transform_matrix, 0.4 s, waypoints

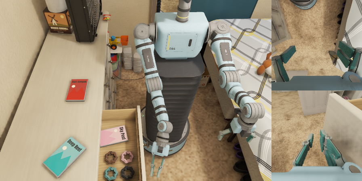R 656 -156 48, 80 -24 -55, -28 -96 1, 20. L 553 212 199, 0 0 -100, 0 100 0, 120. Camera 1007 -251 1087, -65 0 -76, 1 100 -1
right matrix: 0.530 -0.280 0.800 0.656 -0.150 -0.960 -0.237 -0.156 0.835 0.005 -0.551 0.048; gripper: 0.020
left matrix: -1.000 -0.001 0.001 0.553 -0.001 1.000 0.000 0.212 -0.001 0.000 -1.000 0.199; gripper: 0.120

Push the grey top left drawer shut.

right matrix: 0.526 -0.297 0.797 0.655 -0.153 -0.955 -0.255 -0.193 0.837 0.012 -0.548 0.051
left matrix: -1.000 -0.001 0.000 0.552 -0.001 1.000 0.000 0.212 0.000 0.000 -1.000 0.199
